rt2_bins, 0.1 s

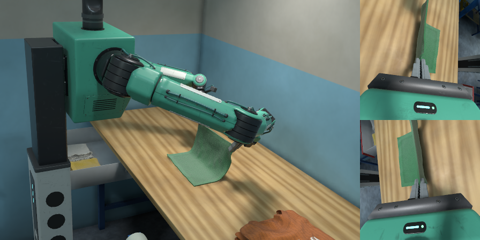R 611 -144 946, -25 52 -81, 96 1 -29, 3. L 618 128 961, -24 -62 -75, -96 2 29, 3. Base. Camera -367 -1408 1696, 46 81 -37, 88 -47 6

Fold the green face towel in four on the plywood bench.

0 132 128 122 127 126 128 255 132 128 121 128 128 128 254 128 128 128
